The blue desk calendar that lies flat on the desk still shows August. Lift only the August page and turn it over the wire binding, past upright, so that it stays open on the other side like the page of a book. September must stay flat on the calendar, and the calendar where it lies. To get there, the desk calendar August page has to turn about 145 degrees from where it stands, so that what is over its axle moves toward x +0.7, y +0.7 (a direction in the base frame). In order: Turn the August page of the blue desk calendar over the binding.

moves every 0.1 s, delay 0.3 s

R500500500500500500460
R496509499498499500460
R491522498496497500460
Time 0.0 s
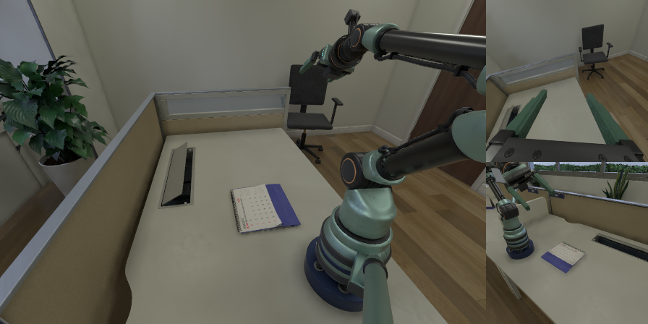C532 R557526421495542591596526494080

R486534497494496500472
R482542496492495500500
R480546495490494499500
R480547494487494498500
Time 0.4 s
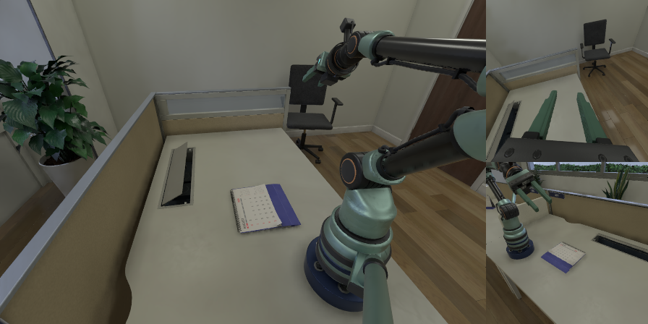C532 R555531420493544589597526495040

R481547493485494498500
R481547493484494498500
R480547493484494497500
R480546493486494497500
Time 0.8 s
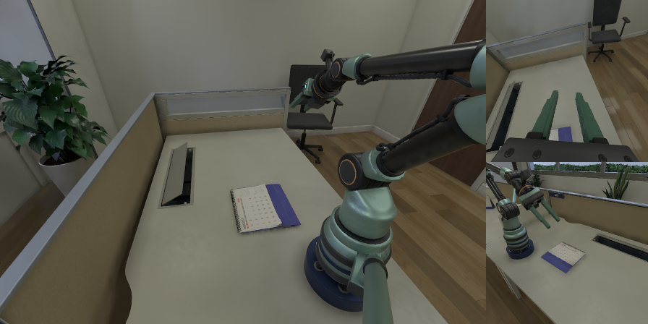C532 R547551419487558581597524499034

R481546493488494497500
R481545493489495498500
R481544493491495498500
R480544494492494498500
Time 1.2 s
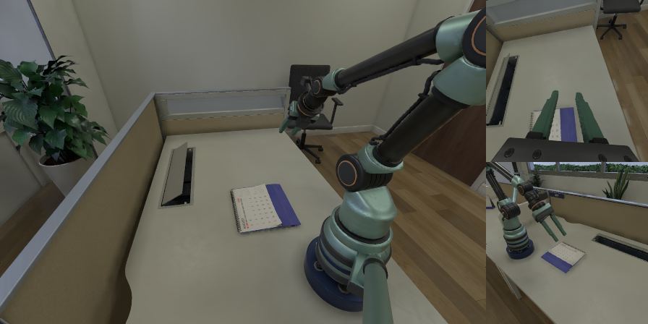C532 R538574416483577562598519503034

R480544494494494498500
R481543495497495499500
R482541495499495500500
R482537496501496501500
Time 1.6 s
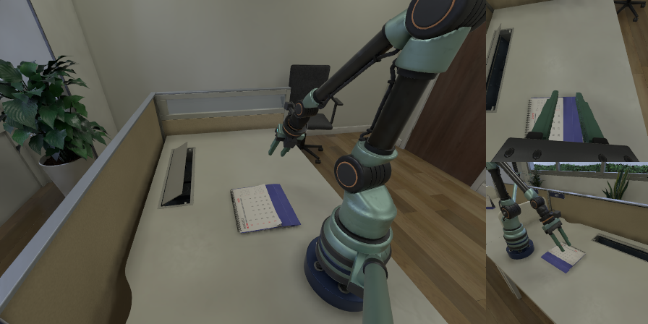C532 R531592414482584550598516508034

R485529497501497501500
R490520498500497500500
R494512498499498500500
hold
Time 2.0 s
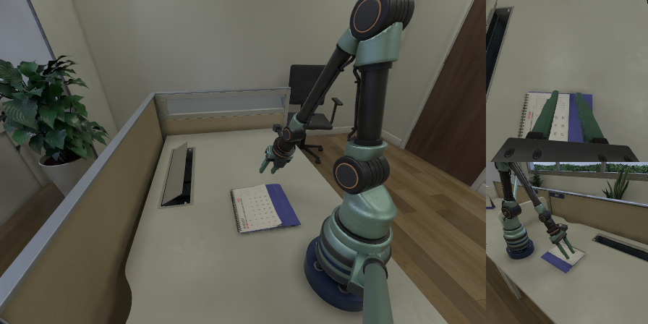C532 R523611412479586547598516514034

hold
R500502501
R501512505500500500500
R502521508500500499500
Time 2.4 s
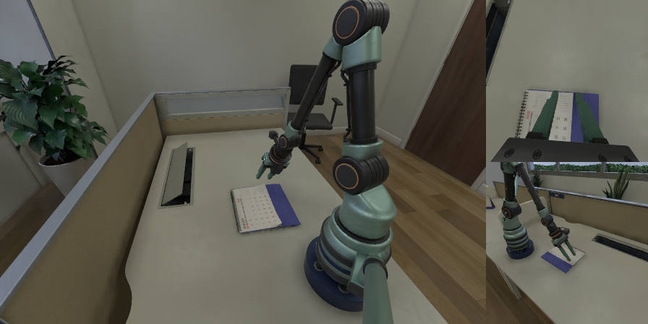C532 R520617411478586546597516517034

R500520505
R498513501
R496507500500500501500
R495503500
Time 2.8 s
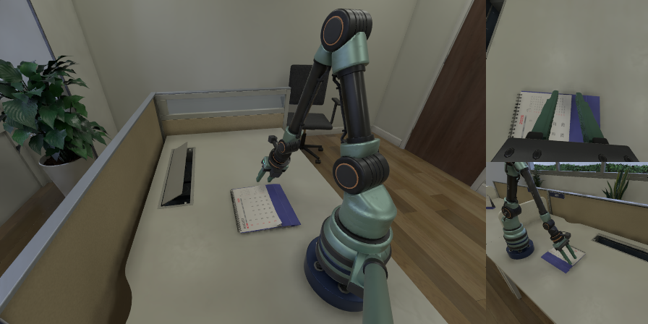C532 R521623414478586546597515517034

R495501499500500501500
R495499499
R496496498499500501500
R496492498
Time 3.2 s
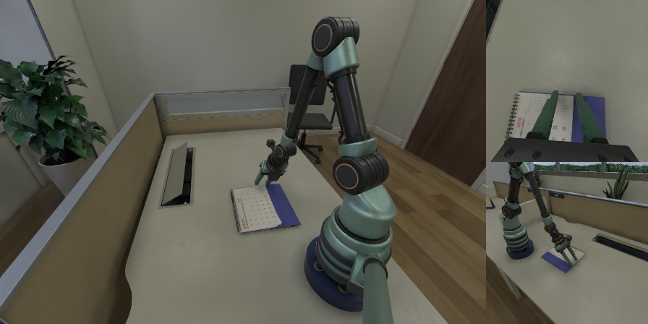C532 R519626414477586546597516517034

R495489497
R494488496499500501500
R494492495
R495497495500500501500
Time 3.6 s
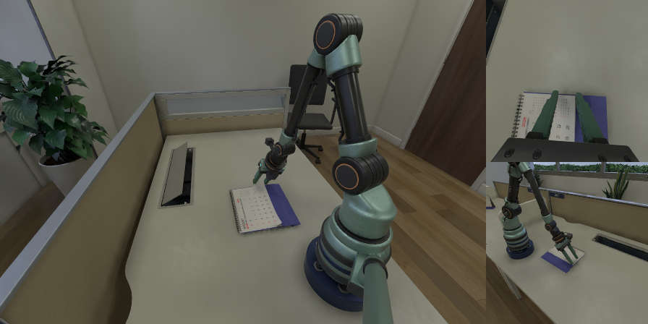C532 R517624413477586545597518517034

R496500496500500501500
R496500496
R496495497499500501500
R494487499
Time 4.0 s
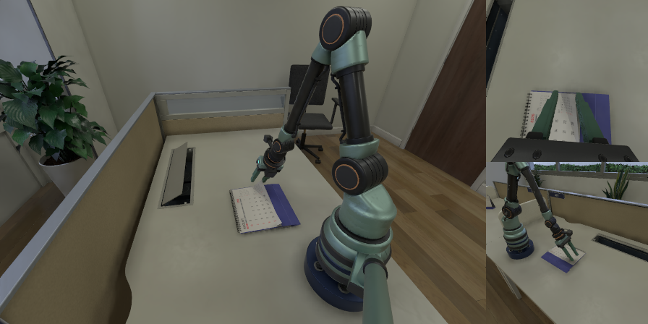C532 R515621411475586545597519517034

R491482499499500501500
R488479498499500502500
R484478498499500502500
R481477497499499502500
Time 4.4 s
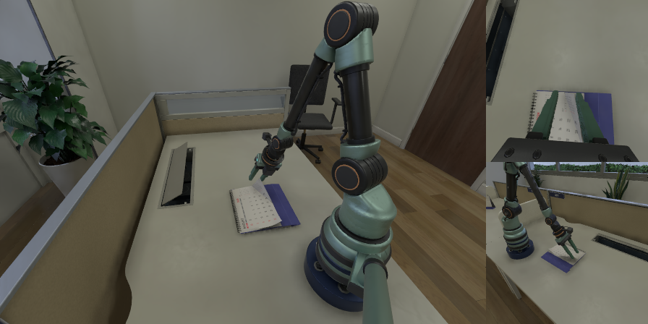C532 R513618410474586544597520516034

R477478496498499503500
R476481495498500503500
R484489496
hold
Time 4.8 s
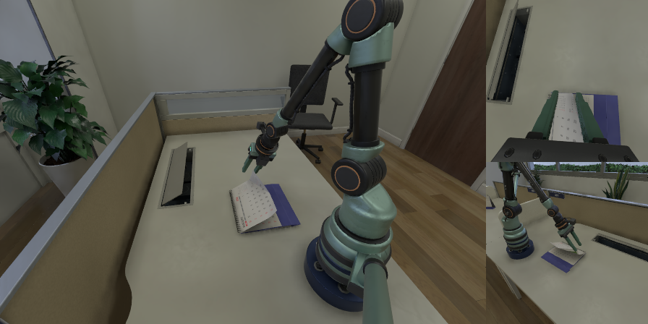C532 R506607409471586542596524517034

hold
R499500499500500500500
hold
hold
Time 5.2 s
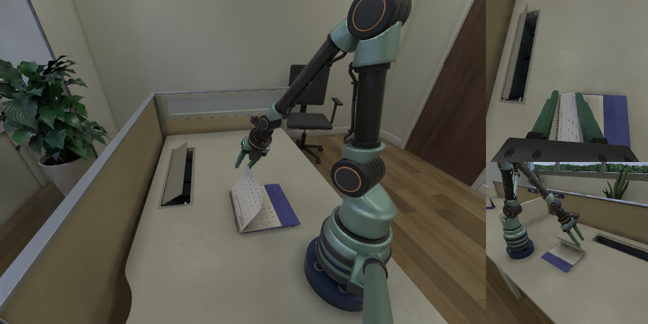C532 R500603408469586541595526516034

hold
hold
R490495498498498499500
R479491495496497499500
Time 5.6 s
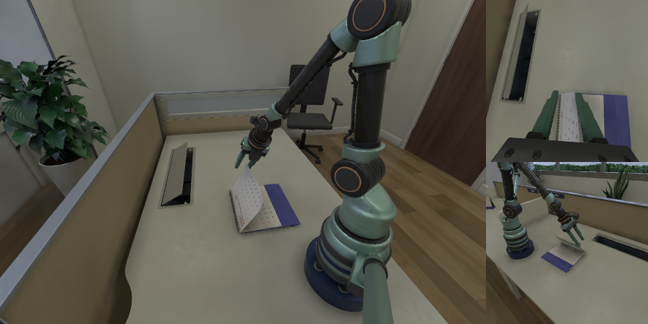C532 R500603408469586541595526516034

R471493491495497499500
R465498487494498499500
R463503485493498499500
R464508485493498498500
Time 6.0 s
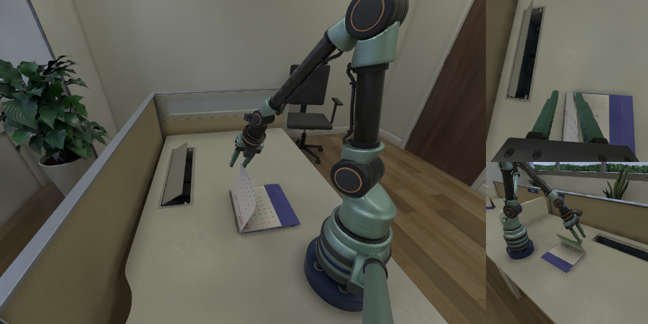C532 R494600406469588536595526518034

R466513488494498498500
R470517491495499498500
R477516494496499498500
R484513496498499498500
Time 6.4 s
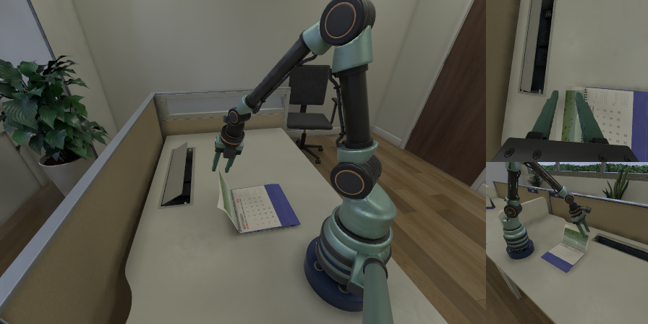C532 R479603401471592526595525518034

R492507497
R497502498500500500500
hold
R500500500
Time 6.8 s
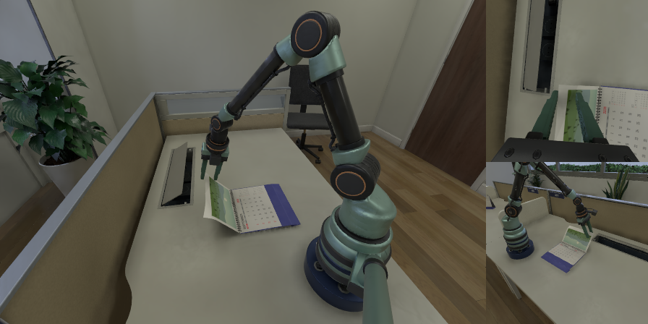C532 R470609399474594521596523518034

hold
R500500500500500500540
R498500500500500500540
R496498499501499501540
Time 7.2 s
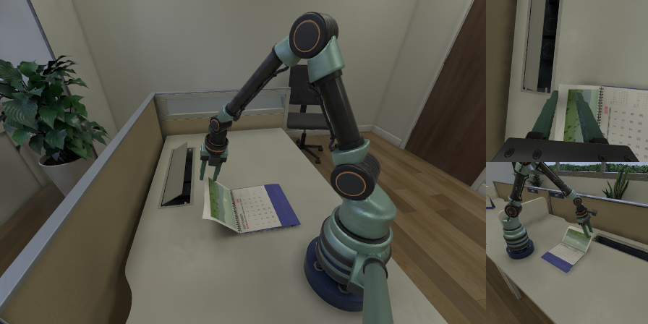C532 R470609398474594521596523518034

R496490500502499502528
R498480501503500504500
R501470501505501506500
R504466502506501507500
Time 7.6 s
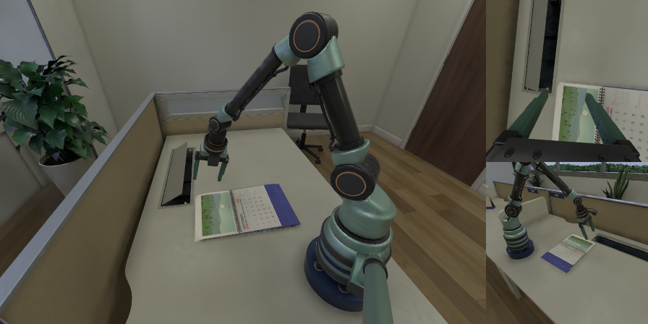C532 R469609398473594521595523519074

R505470503505501506500
R504479502503501505500
R502490501
hold
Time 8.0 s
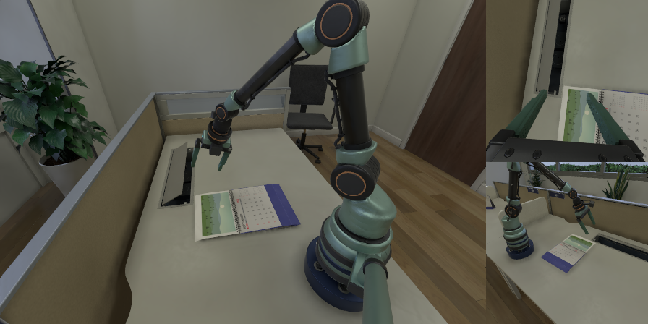C532 R469595399464589528593531520080

R500500501500500500500
hold
hold
hold
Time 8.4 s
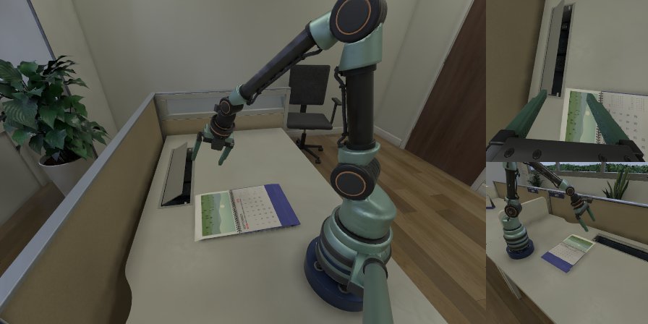C532 R470591399462587531592533520080

hold
hold
hold
hold
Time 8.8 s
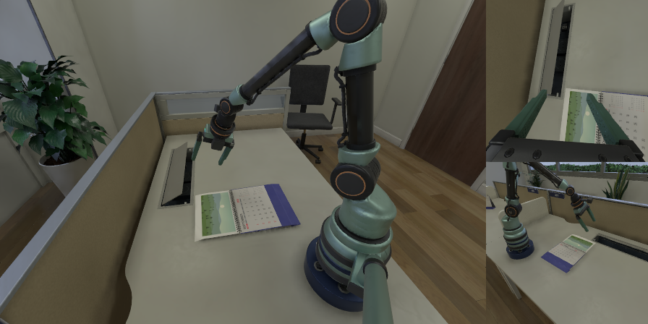C532 R470591400462587531592533520080

hold
hold
hold
hold
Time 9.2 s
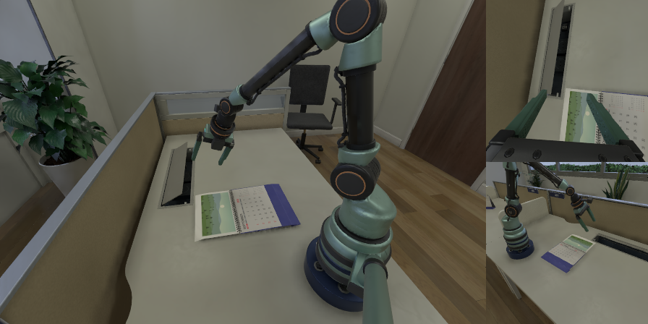C532 R470591400462587531592533520080

done
